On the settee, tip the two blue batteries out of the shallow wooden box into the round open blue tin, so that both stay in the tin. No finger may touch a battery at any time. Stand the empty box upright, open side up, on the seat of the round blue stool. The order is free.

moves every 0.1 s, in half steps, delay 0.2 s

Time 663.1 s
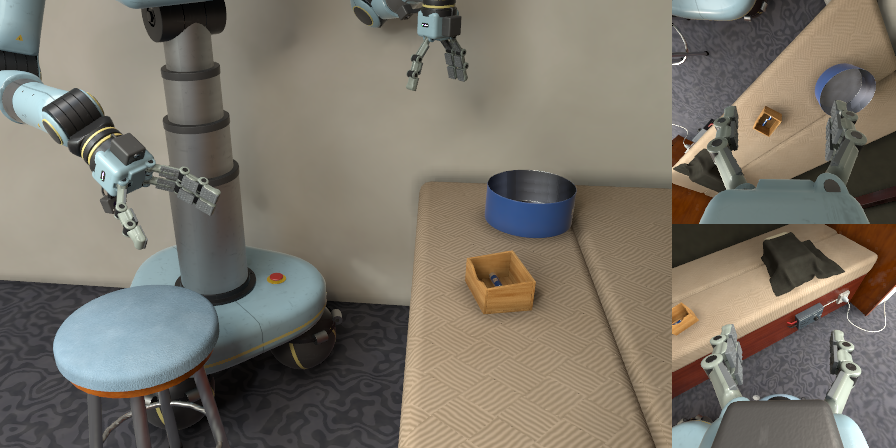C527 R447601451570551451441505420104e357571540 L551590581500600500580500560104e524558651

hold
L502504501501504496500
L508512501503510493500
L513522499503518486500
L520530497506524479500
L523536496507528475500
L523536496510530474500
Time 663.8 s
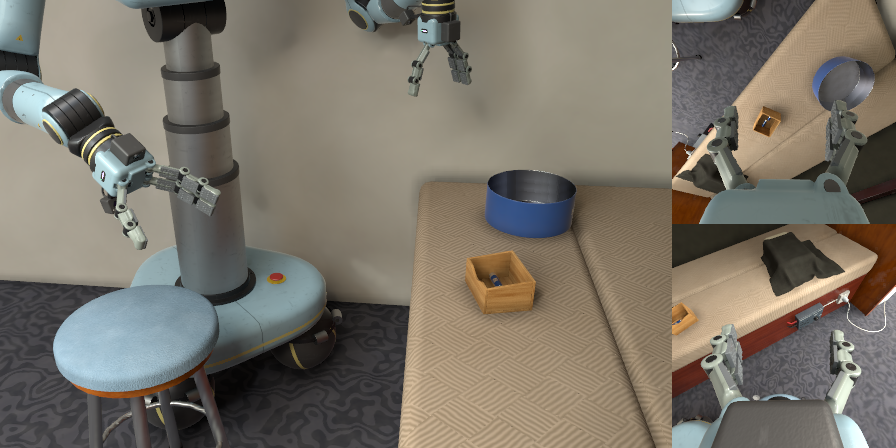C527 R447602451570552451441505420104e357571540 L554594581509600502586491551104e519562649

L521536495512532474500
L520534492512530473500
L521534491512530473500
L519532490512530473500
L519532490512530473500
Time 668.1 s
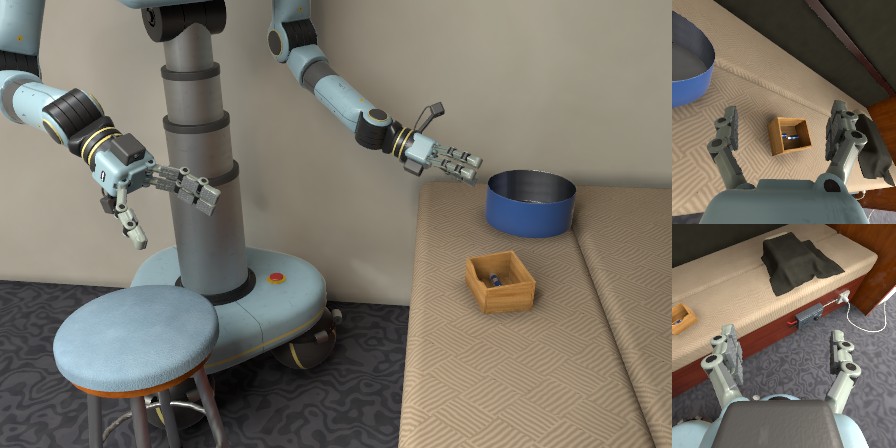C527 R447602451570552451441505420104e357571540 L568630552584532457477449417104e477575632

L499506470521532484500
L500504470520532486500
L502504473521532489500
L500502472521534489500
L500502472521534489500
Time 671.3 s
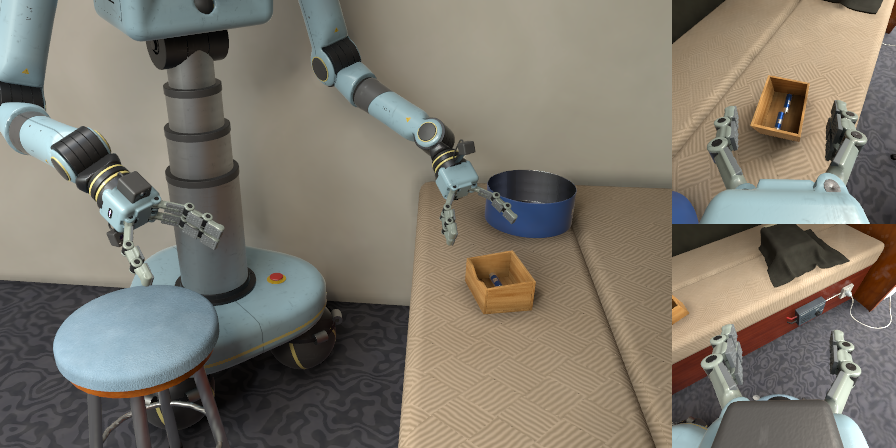C527 R447615451570551451441505420104e356584540 L569647530532556424406513470104e501587629

hold
L488520498500502500460
L476540491500502500460
L470570478500502500460
L476582468500502500460
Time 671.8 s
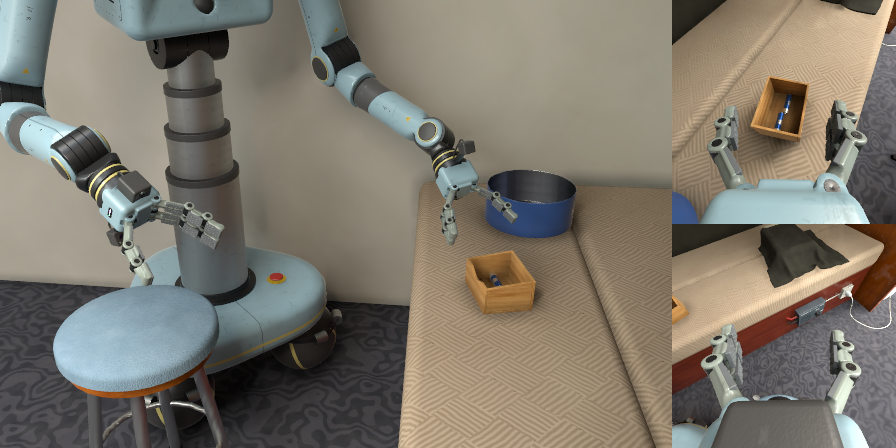C527 R447615451570551451441505420104e356584540 L567650529531556423405513471098e500587627

L487574465502502501460
L497552469503500499465
L502532477
L500520483
L502510490
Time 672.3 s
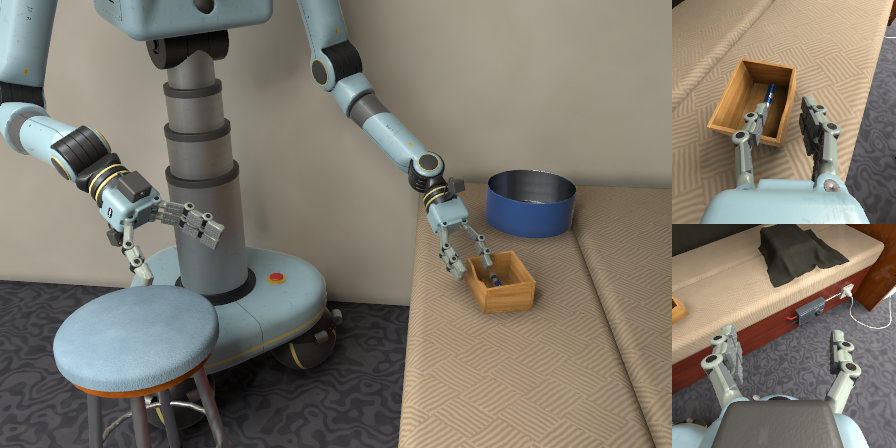C527 R447615451570552451441505420104e356584540 L563665522531555423405513471031e502586611

hold
hold
L500498500500500500469
hold
hold
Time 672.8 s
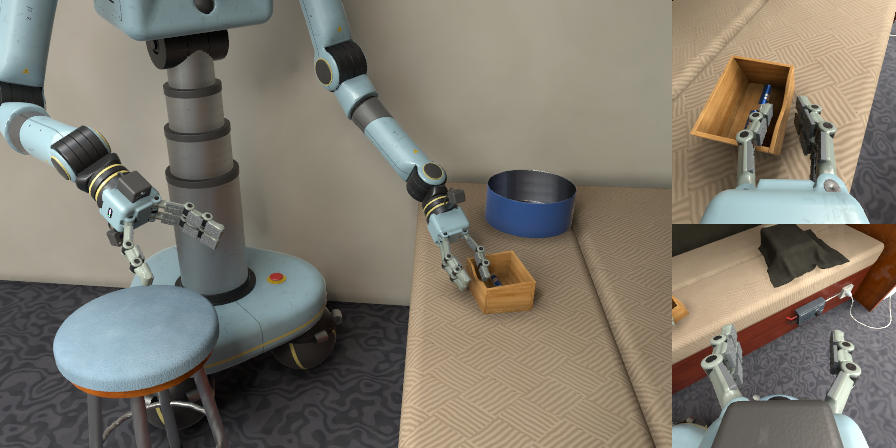C527 R447615451570551451441505420104e356584540 L563667520531556423405513472031e503585609

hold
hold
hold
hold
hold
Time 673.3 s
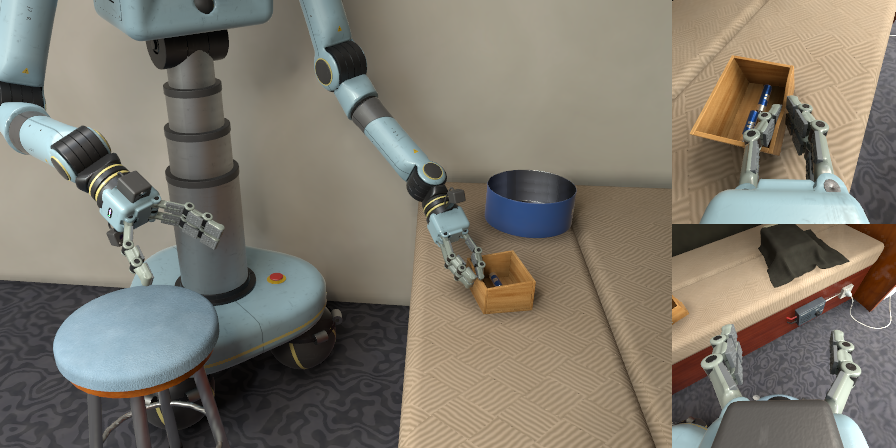C527 R447615451570551451441505420104e356584540 L563667520531556423405513472005e503585609

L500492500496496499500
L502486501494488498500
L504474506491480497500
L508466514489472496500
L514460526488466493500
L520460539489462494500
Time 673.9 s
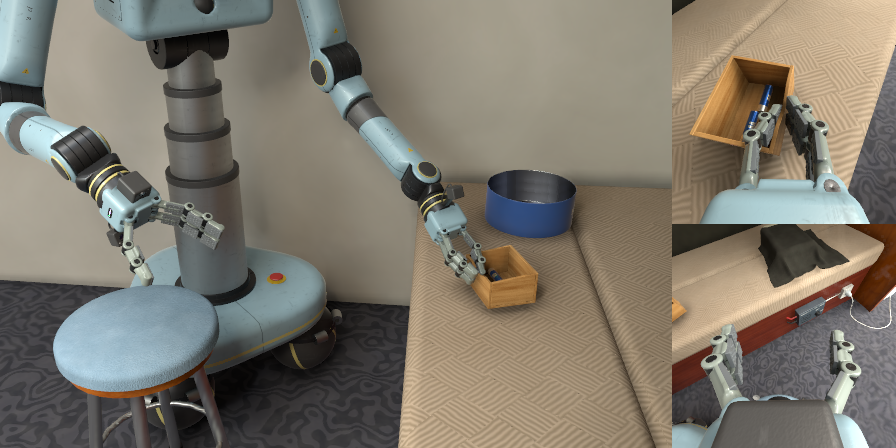C527 R447615451570551451441505420104e356584540 L564663521541551424409513459006e499587612

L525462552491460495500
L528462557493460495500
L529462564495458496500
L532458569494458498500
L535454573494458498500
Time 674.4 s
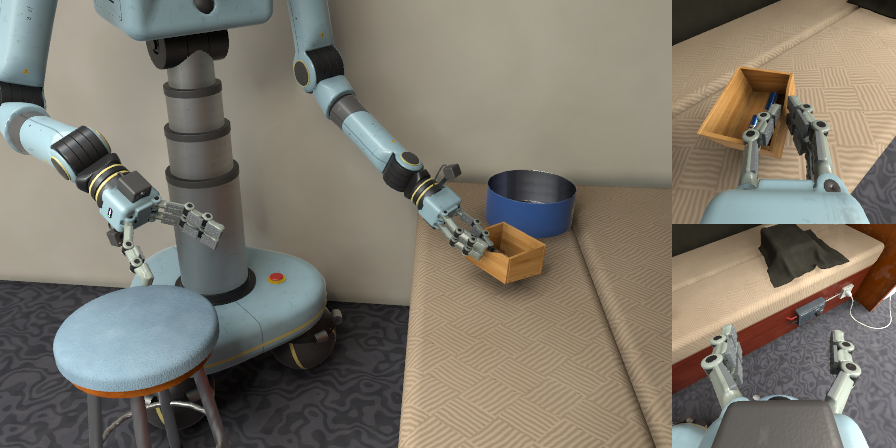C527 R447615451570551451441505420104e356584540 L571655533566544440429513431009e490589620

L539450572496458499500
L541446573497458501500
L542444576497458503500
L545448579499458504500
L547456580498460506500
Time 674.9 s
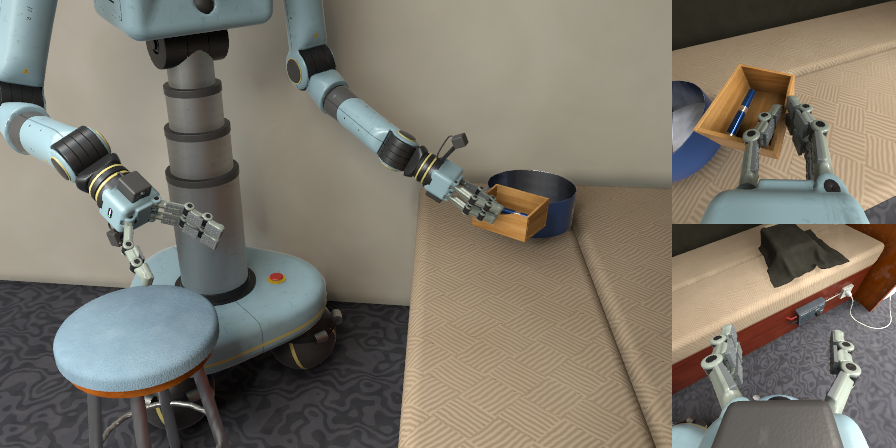C527 R447615451570551451441505420104e356584540 L580643551583544465457509410006e487589629

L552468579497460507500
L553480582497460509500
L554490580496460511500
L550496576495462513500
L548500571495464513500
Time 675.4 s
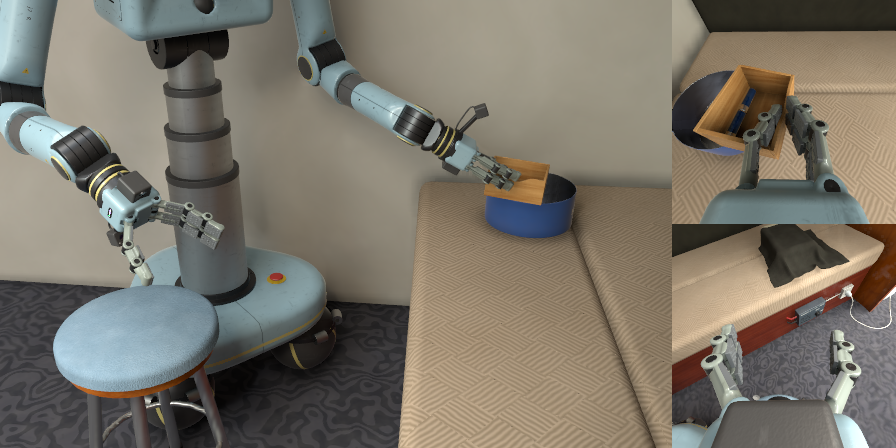C527 R447615451570551451441505420104e356584540 L592636571586550493490504401005e495588634

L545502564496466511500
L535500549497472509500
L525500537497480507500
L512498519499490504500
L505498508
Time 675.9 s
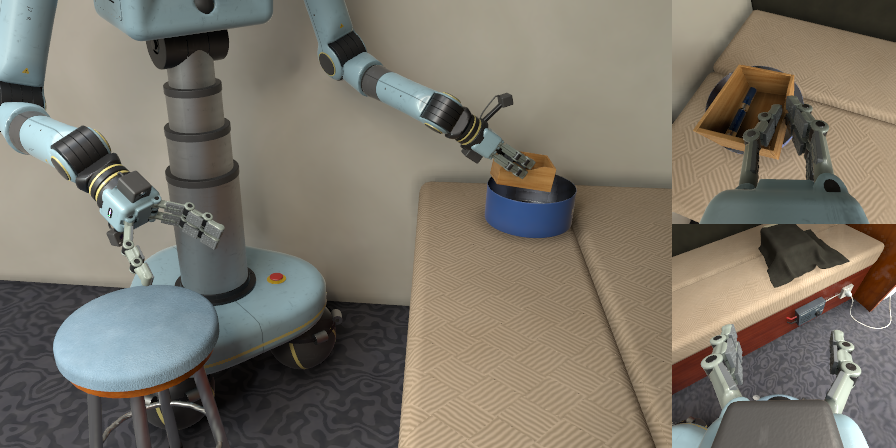C527 R447615451570552451441505420104e356584540 L602637585580559513516500401005e506585636

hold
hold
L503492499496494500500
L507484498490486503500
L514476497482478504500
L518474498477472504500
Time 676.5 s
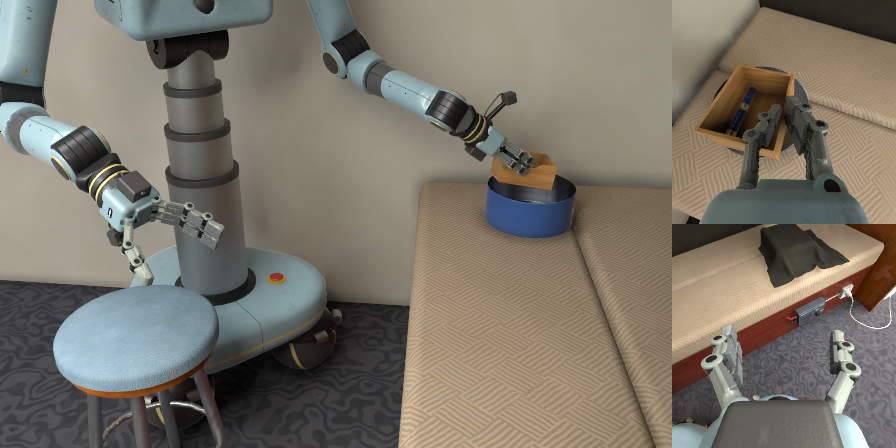C527 R447615451570551451441505420104e356584540 L603636586579559515520498402005e508584636

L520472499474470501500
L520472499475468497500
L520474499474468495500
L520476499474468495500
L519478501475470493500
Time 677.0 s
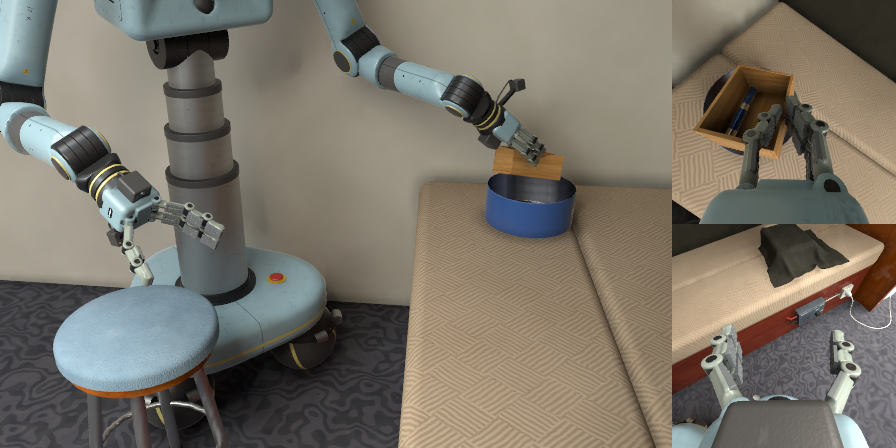C527 R447615451570551451441505420104e356584540 L608630586574564521543479412005e514582632

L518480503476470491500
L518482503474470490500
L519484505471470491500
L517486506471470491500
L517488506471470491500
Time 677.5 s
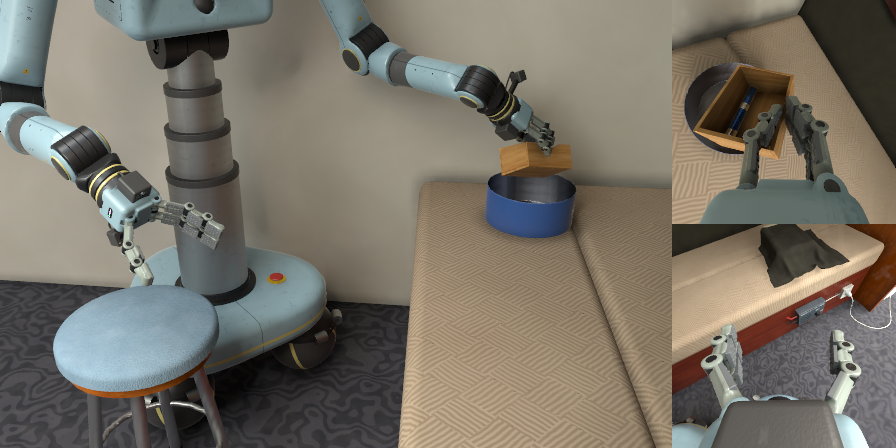C527 R447615451570552451441505420104e356584540 L613625586572564526562457434005e519580630

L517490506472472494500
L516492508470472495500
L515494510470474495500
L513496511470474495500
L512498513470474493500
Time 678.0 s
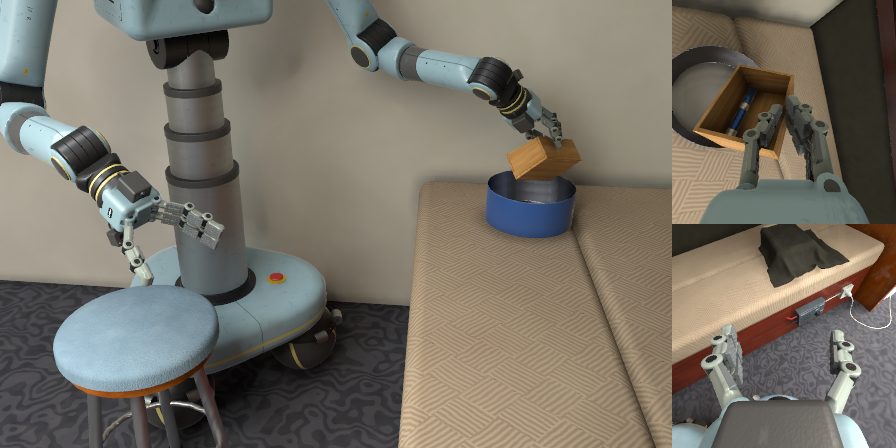C527 R447615451570551451441505420104e356584540 L617623588569567527572440465005e523578630

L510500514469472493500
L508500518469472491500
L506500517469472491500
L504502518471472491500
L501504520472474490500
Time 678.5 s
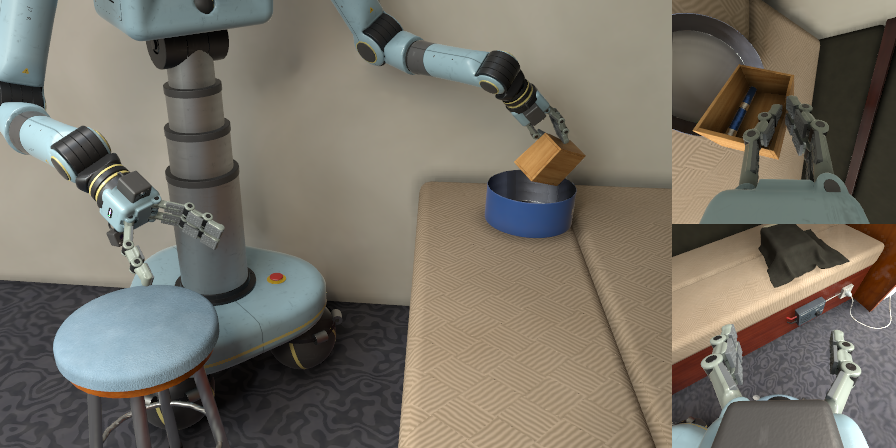C527 R447615451570551451441505420104e356584540 L620623592568569524571430500005e526576635

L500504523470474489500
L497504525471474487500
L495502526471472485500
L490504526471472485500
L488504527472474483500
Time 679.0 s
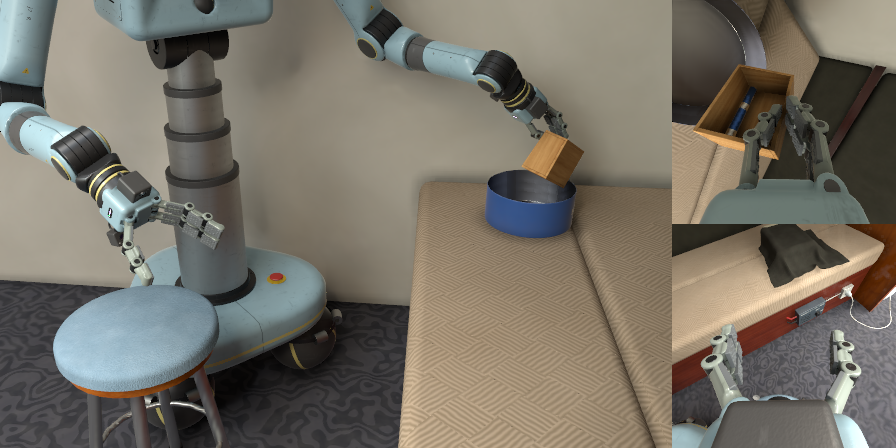C527 R447615451570551451441505420104e356584540 L620624597569569523560428534005e525575641

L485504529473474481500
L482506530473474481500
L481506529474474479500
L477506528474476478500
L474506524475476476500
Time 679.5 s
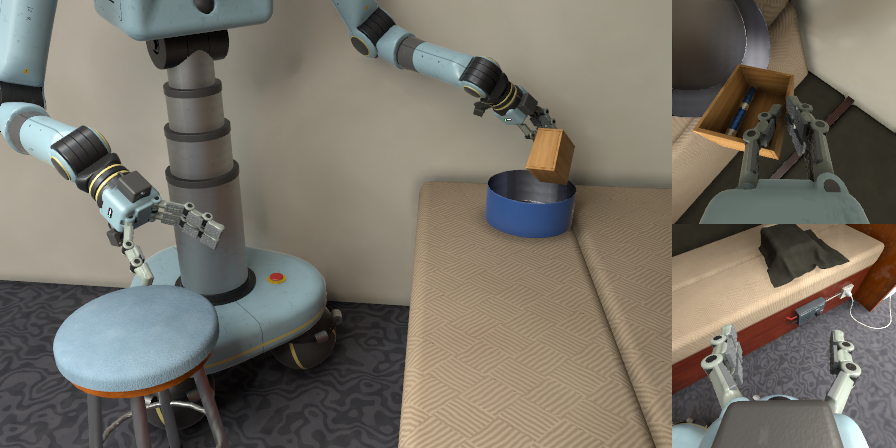C527 R447615451570552451441505420104e356584540 L617626604574563523538432563005e521575649

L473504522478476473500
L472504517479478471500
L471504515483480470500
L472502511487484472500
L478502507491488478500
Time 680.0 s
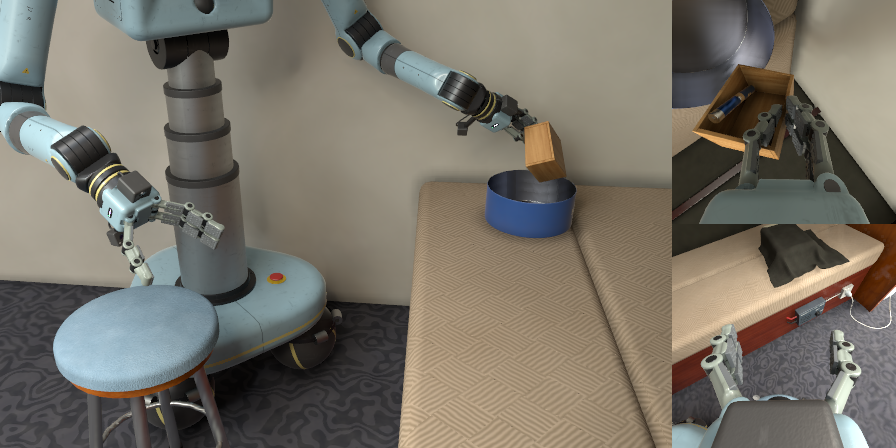C527 R447615451570552451441505420104e356584540 L610627609582550527509441580005e512578652

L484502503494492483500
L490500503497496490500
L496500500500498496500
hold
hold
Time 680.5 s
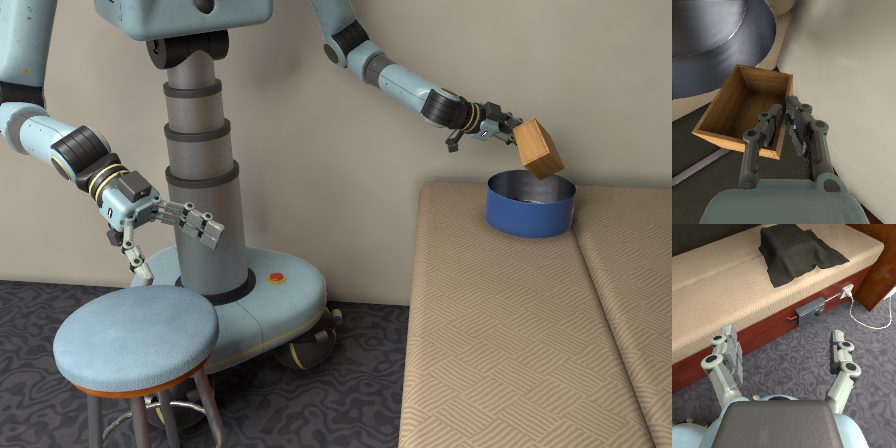C527 R447615451570552451441505420104e356584540 L606628611587538531494445583005e507581650

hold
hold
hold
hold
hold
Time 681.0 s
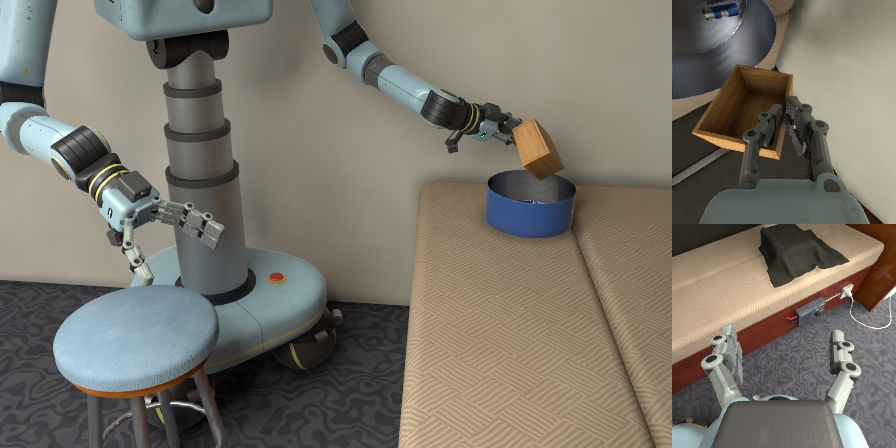C527 R447615451570551451441505420104e356584540 L606628611587538531494445583005e507581649

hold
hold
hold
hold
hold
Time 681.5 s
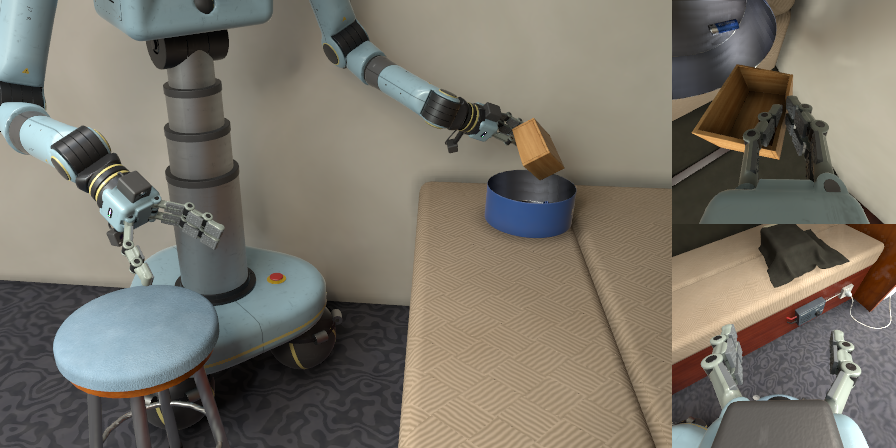C527 R447615451570552451441505420104e356584540 L606628611587538531494445583005e507581649

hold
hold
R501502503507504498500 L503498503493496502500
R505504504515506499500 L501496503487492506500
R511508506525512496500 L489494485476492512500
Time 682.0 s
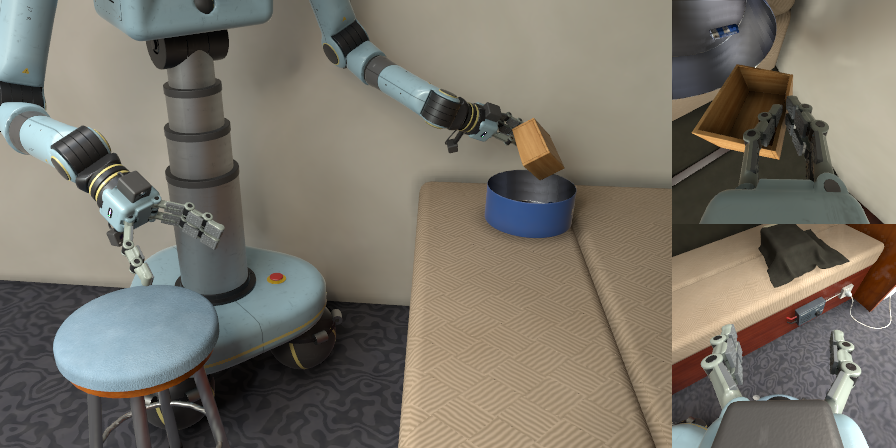C527 R447615451570552451441505420104e356584540 L606628611587539531494445584005e507581650

R514510507531514497500 L469494463470494517500
R515512510536516496500 L449492443465496519500
R515512510537516497500 L436492431466500522500
R515512510537518497500 L428492429466504522500
R515510510537518499500 L426496430466504522500
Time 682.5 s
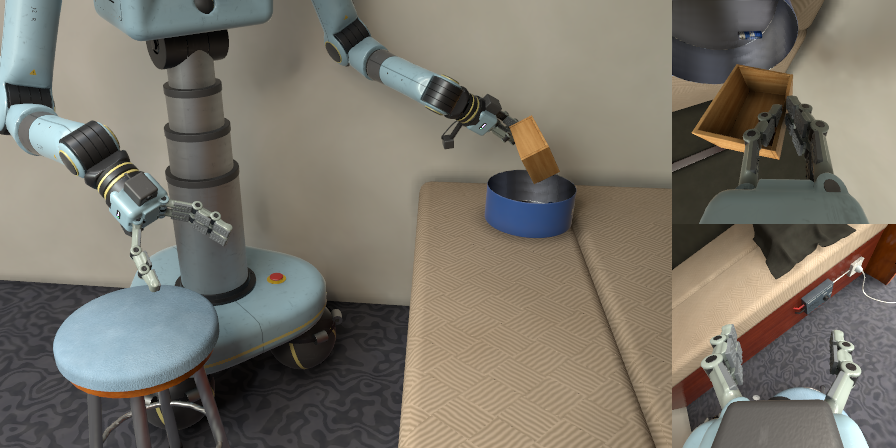C527 R450618453567561457432525431104e363586538 L599627603579556526494465594005e507581651

R517508511535516498500 L423502431466506523500
R517510511535516498500 L423506431468506524500
R517510513535518498500 L423510433469506527500
R517510513537518499500 L424514435470504529500
R519508513537518499500 L425518438472504530500
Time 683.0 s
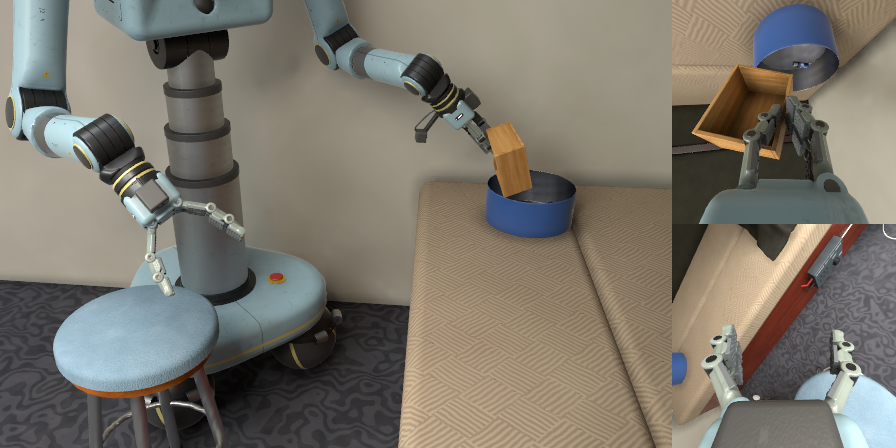C527 R454621455562572468424545453104e371587536 L581627585567574504502492600005e499583649

R519508513535518498500 L422520439474504531500
R518508515535518498500 L422520439473504533500
R517506513535518498500 L424520440475504533500
R517506513537516499500 L427520439477502534500
R519506513537516499500 L428520437479502535500
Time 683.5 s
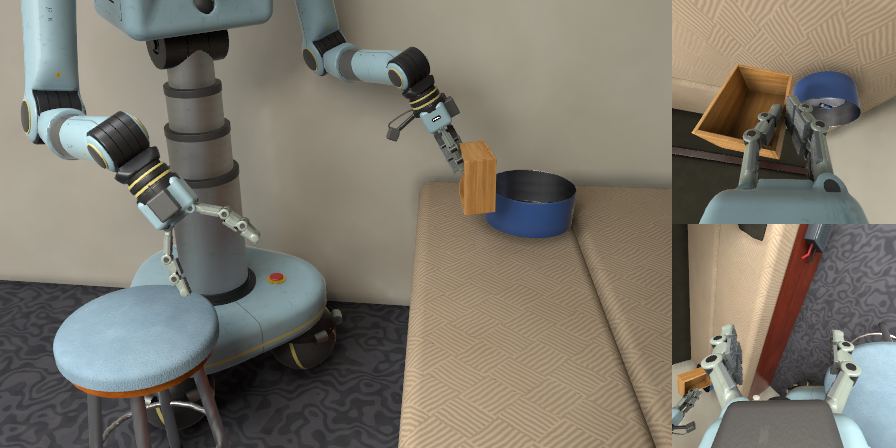C527 R459623459559579481419556482104e378587532 L562631570545588484504516599005e493586645

R518506515537518499500 L428520437480500537500
R518506515534518500500 L429520437482500538500
R518506515534518500500 L431518438482500538500
R520506516534518500500 L433516439483500539500
R520504516536518501500 L436516438485500539500
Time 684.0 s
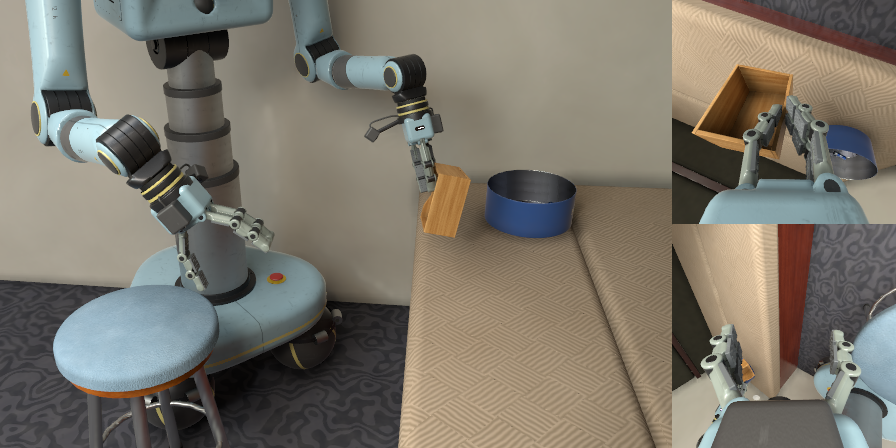C527 R463625462558582497419557513104e385586527 L544637554517593469496533594005e490588637

R520502514536518501500 L436516438487500540500
R519504513536518501500 L439512439487500540500
R518504515535518498500 L441510440489500541500
R518504515534518500500 L443510440492498540500
R518502515536518501500 L444508439494498540500
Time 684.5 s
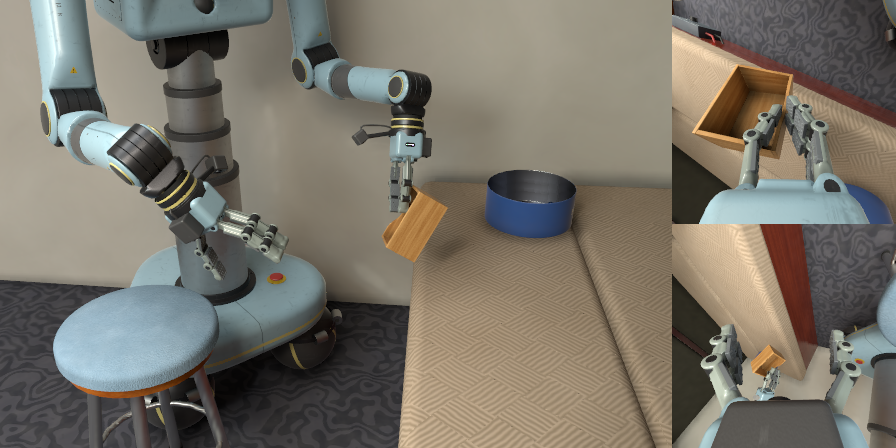C527 R468626466558580513423548543104e390584523 L529641539487590458483540590005e490589626

R520502516536518501500 L446504439494500540500
R520502516534518500500 L450502441495500541500
R520502516534518500500 L449502443497500542500
R520500516536518501500 L451500443498498540500
R520500516536518501500 L451498441498498540500
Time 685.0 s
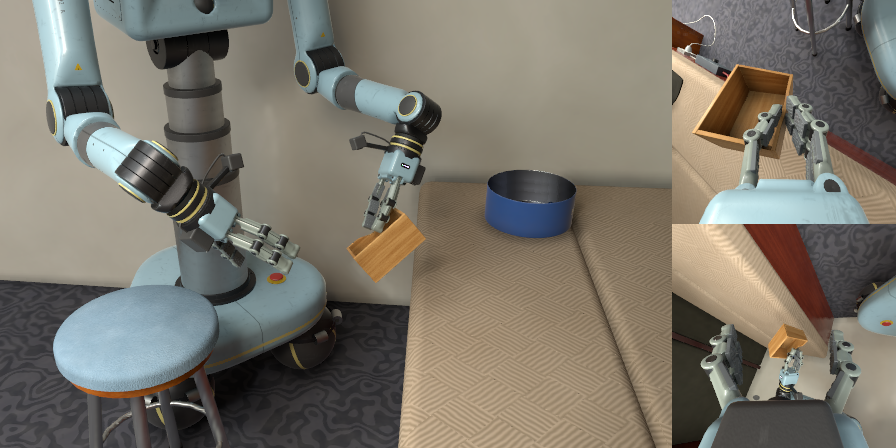C527 R473627470561575527432531567104e394583520 L516643524458578454469535588005e493588611

R520500516536518501500 L451498441500500540500
R520500514534518500500 L450496441502500541500
R520502514534518500500 L449494443502500539500
R519500513533518502500 L450490445503498537500
R517500513532516501500 L451490450502498535500
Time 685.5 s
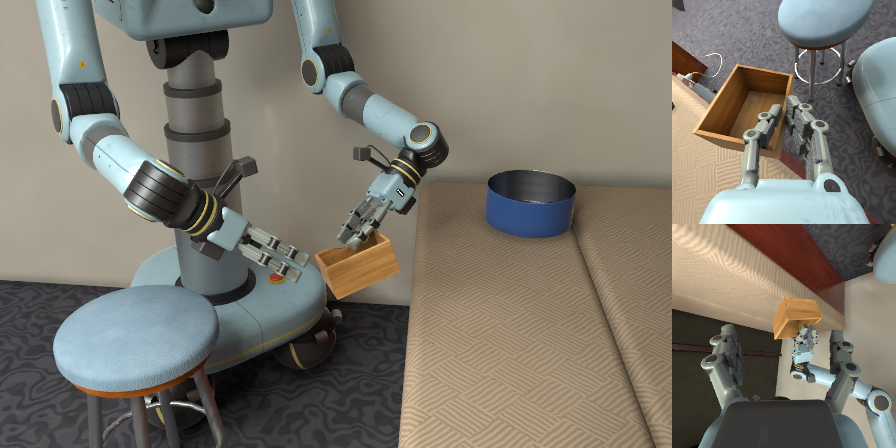C527 R478628474566565539444507583104e398581517 L504643509434558453457522588005e498583595

R513500511525512501500 L458490459502498529500
R510500508517508500500 L466492470503500520500
R505498504508504501500 L482494485
L493496495500500504500
R499498502500500500500
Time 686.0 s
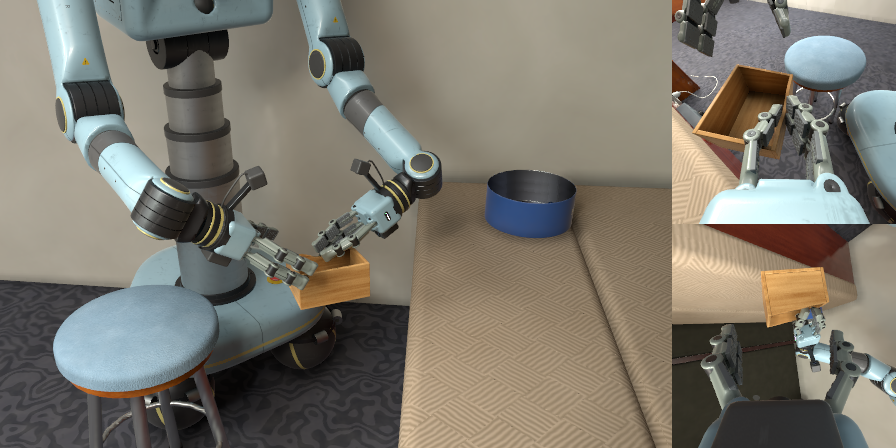C527 R482628476570556544454488588104e400580516 L493641499422541453453509588005e501576583

hold
L500500500
hold
hold
R512514490500500500460
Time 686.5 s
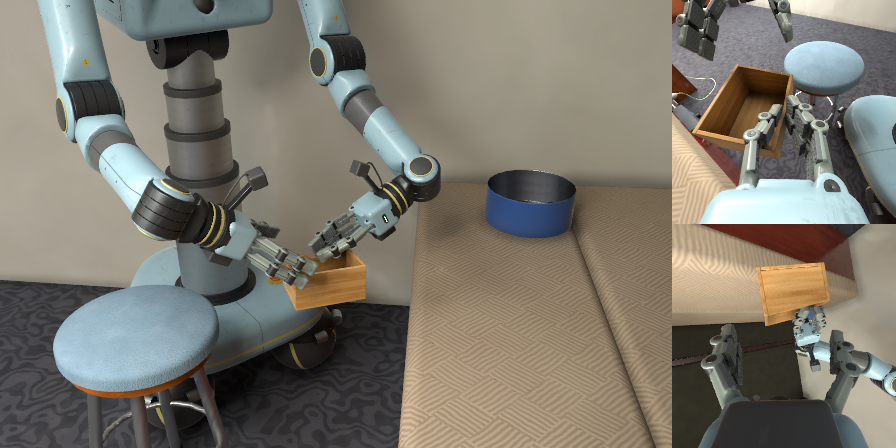C527 R482628476570556544454487588104e399580516 L493641499421541453452508588005e502576583

R526528482500498500460
R548544486500498500460
R558552498500498500460
R553546507500500500460
R540532508498500499464
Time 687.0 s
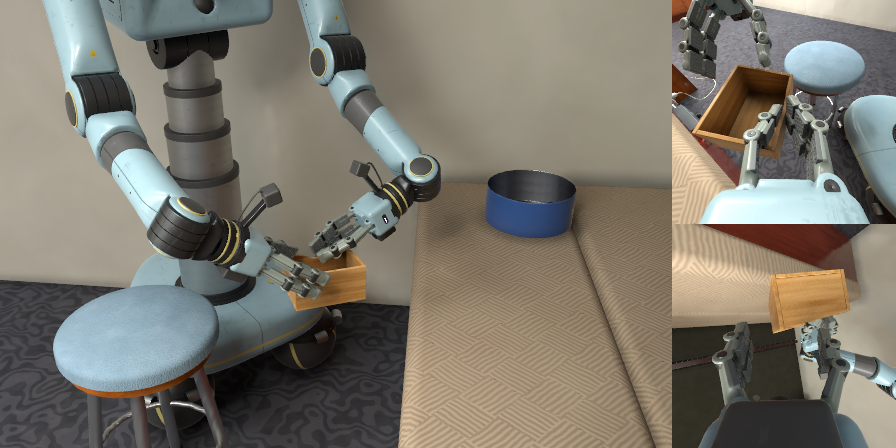C527 R490636474569555546453487587067e410574509 L493641499422541453452508587005e502576583

R526520505
R519512505
R510506502
hold
R500500500
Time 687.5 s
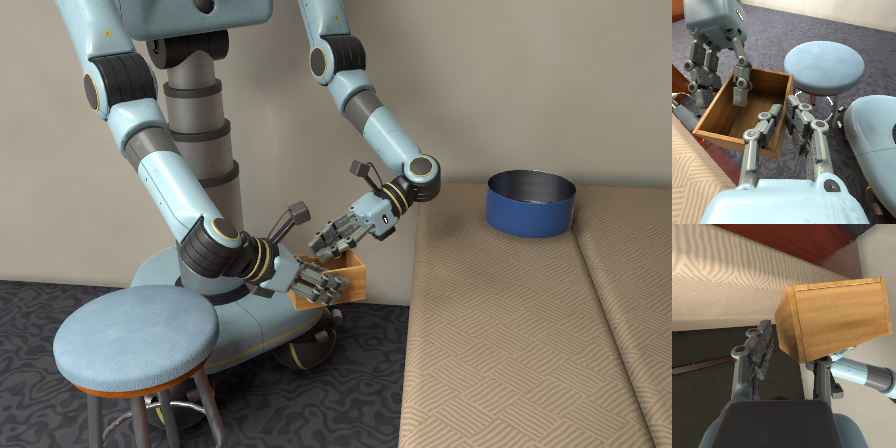C527 R497641476570555546453487587031e418567504 L493641499421541453452508588005e502576583

R500500500499500502469
hold
R500498500
hold
hold
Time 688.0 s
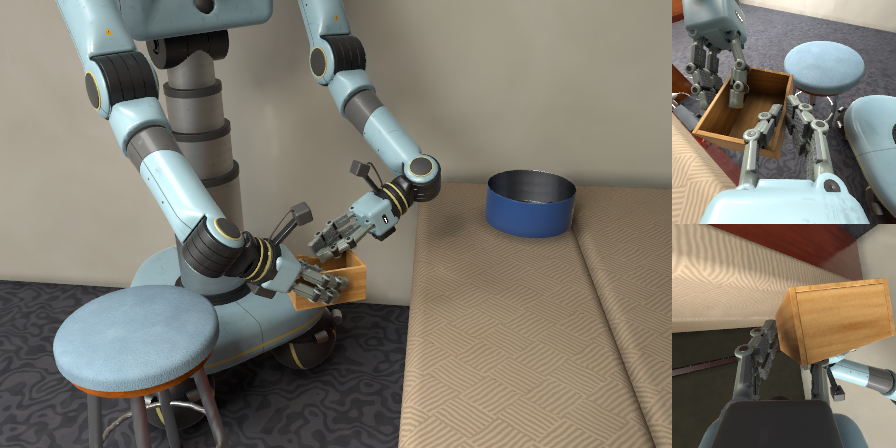C527 R497641476569556546453487587007e418566504 L493641499422541453452508587005e502576583

hold
hold
hold
L500498500498500499525
hold
L499498502500500500500
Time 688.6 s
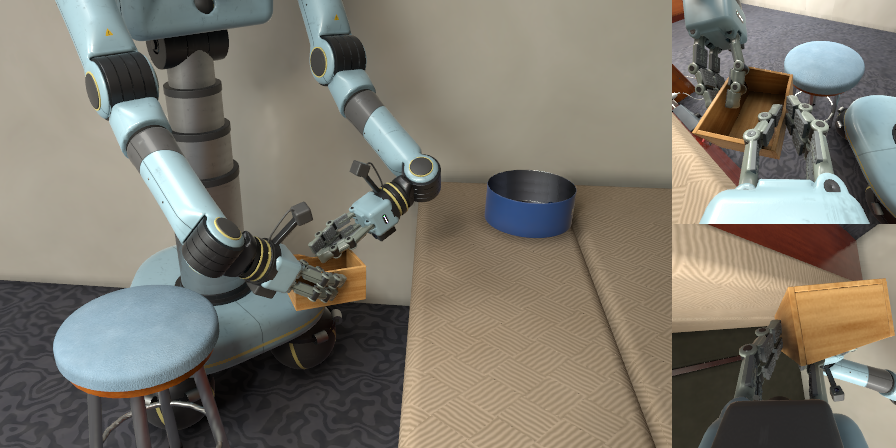C527 R497641476569556546453487587006e418567504 L493641499422541453452508588007e502576583

L499500502
hold
hold
L507494503
L519486505
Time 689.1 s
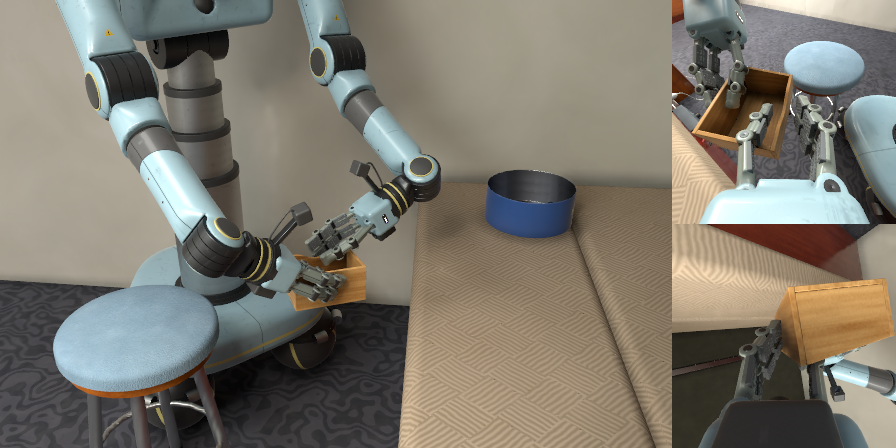C527 R497641476569556545453487587006e418567505 L493641499421541453452508588031e502576583

L533472510
L544456514
R489498494500504500500 L545444517
R474498484500508500500 L539440515
R444500477500514500500 L530444511
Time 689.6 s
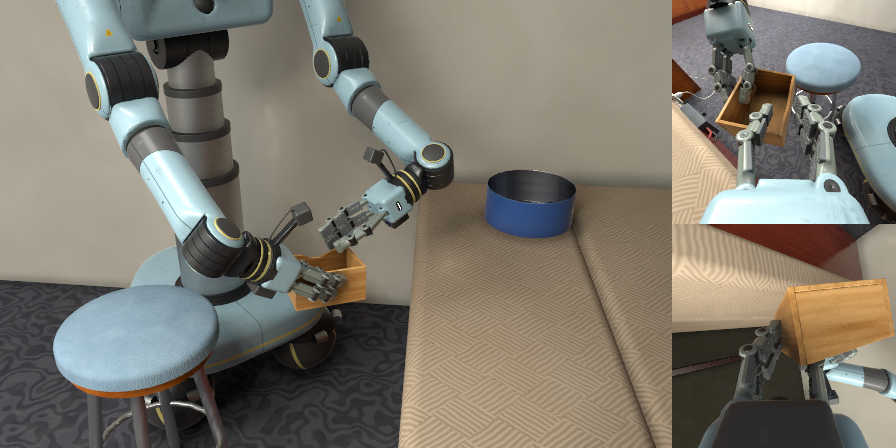C527 R497641475569556545454487588006e417567505 L501633501422541453452508587031e504578587

R418502478501518498500 L519454507
R397504489503520499500 L511470504500500500540
R389504499503518499500 L504486501500500500540
R388506507500516500500 L502496501500500500540
R391508513500516500500 L500498500500500500540
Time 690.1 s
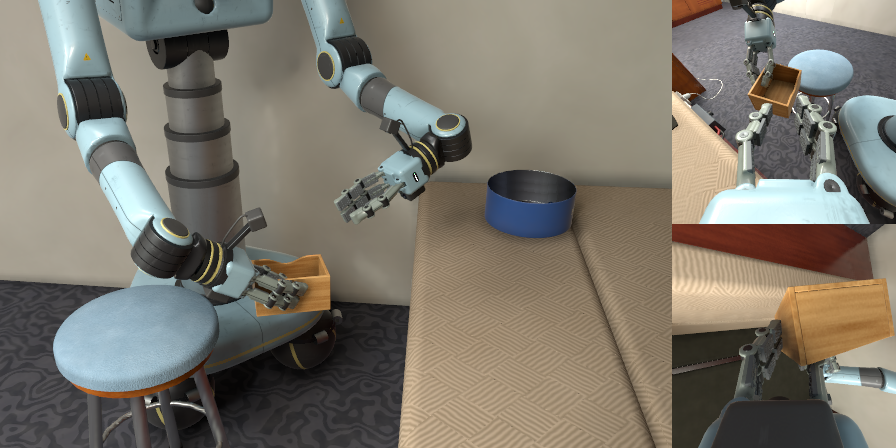C527 R477642471575556535467487593006e396580515 L506623502422541453452508587040e505579591

R389508516503516499500 L500498500500500500540
R389508516503514499500 L498500499500500500537
R390510514501512498500
R392512515501512498500
R391514517501514498500
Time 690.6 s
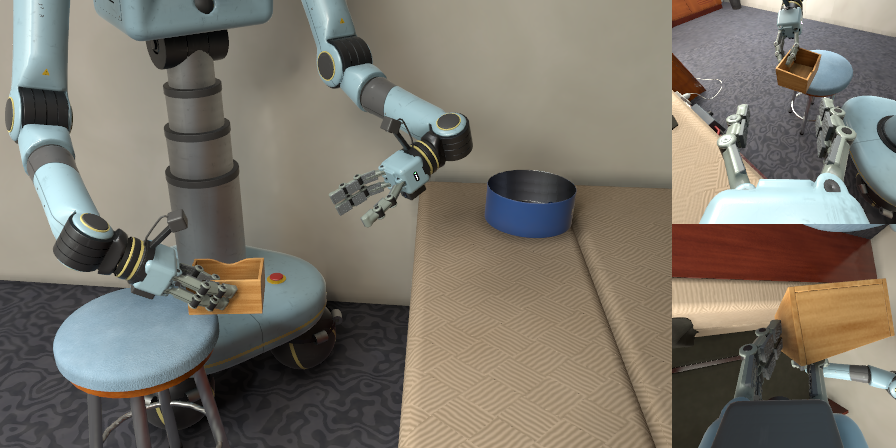C527 R449644474579556524479487597006e369584526 L506623502422541453452508587096e505579590

R391514517503514499500
R392518515503514499500
R394522514502514501500
R403528515500516500500
R416532513500516500500
